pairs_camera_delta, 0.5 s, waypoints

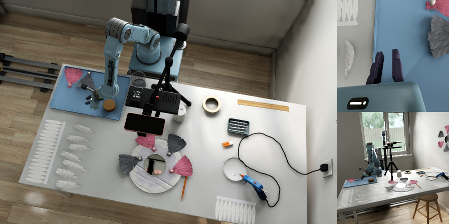R -457 -73 1694, -77 24 60, -1 -93 36, 20. Base. Camera 1617, 4 -40 -92

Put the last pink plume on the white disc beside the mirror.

position x=-106 y=-96 z=+62 rotation rx=-3.4 ry=+10.8 rz=+28.3 | base forward=+0 left=+0 turn_left=+0.0
